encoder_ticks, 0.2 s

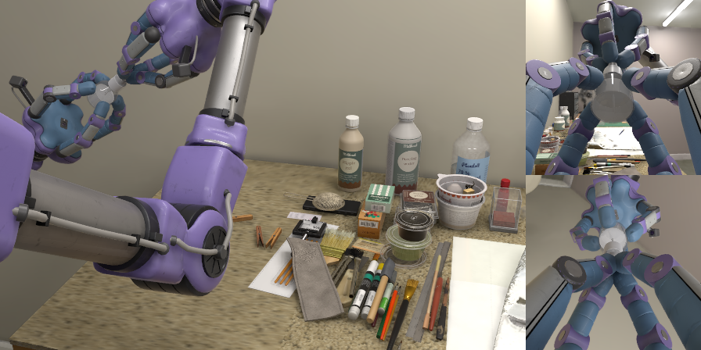R joints 45 11 90 125 -142 23, 653 -116 330, 10 81 -57, 33 52 79, 0, tips 0 -7 180, 11 2 181, -1 11 180, -12 1 180. L joints 38 -7 48 156 -114 81, 662 -45 280, -9 -82 57, -65 48 59, 32, tips 0 25 178, 26 -1 178, 0 -27 178, -26 0 178. Camera -239 -602 601, 87 26 -42, 28 -96 -2
2565,2169,3073,3476,436,2311,0,0,-7,180,11,2,181,-1,11,180,-12,1,180,2478,1964,2599,3828,750,2971,32,0,25,178,26,-1,178,0,-27,178,-26,0,178

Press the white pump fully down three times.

2562,2166,3072,3475,438,2310,0,0,0,176,-1,0,174,-1,0,174,-2,0,174,2479,1954,2609,3816,759,2970,18,0,3,166,-4,0,160,-1,4,160,5,0,160
